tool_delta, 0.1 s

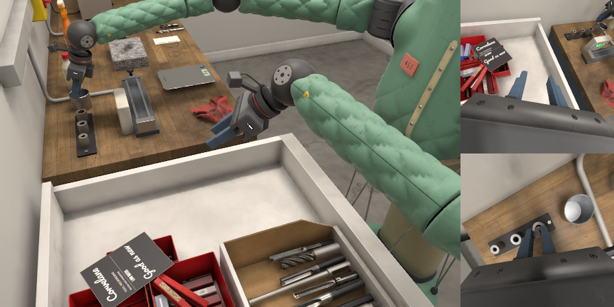R -518 627 1073, -34 94 -3, -10 0 99, 17. L -33 479 636, -73 67 10, 15 1 99, 41. Camera 748, 0 64 77, 100 0 0

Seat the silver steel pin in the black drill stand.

R499501503500500500484 L500500500500500500500
